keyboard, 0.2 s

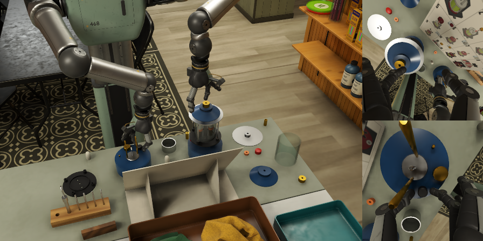R -197 1065 1151, -14 98 -10, -74 -4 67, 31, tips 0 -26 144, 23 79 145, 0 23 147, -23 79 145. L 52 824 1126, -1 100 -1, -59 -1 -81, 77, tips 0 51 145, 23 -103 129, 0 -43 147, -23 -101 131. Base. Camera 1146, -1 63 78, 100 2 0

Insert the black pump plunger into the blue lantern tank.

R> x1 L> x2 thumb 0 -3 0
